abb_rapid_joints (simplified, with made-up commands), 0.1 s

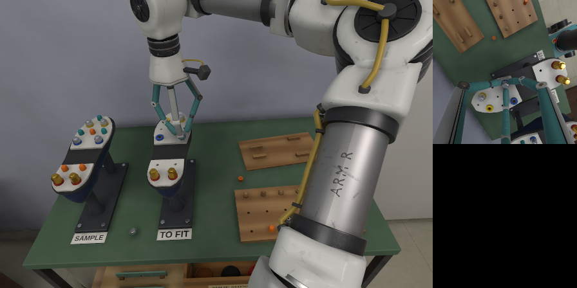R joints 152 29 -118 87 -53 89 103, 593 -72 179, 0 0 -100, -57 82 0, 18, tips 0 -16 198, 15 6 200, -11 10 199. Torso joints 127. Base. Camera 87 -177 590, 74 3 -67, -2 -100 -6
MoveAbsJ [152.2,28.8,-117.9,86.8,-53.0,89.0,103.4], v10, fine, tool0;
g_MoveTo 18.4;
Set_thumb [0.0,-16.1,198.5];
Set_index [15.0,5.7,199.9];
Set_middle [-10.9,9.6,199.4];
Set_torso [126.8];
Set_base [0.0,0.0,0.0];

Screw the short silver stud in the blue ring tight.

g_MoveTo 21.5;
Set_thumb [0.0,-16.1,198.4];
Set_index [16.6,7.2,199.1];
Set_middle [-13.8,10.7,199.4];
Set_base [-0.1,0.1,0.0];
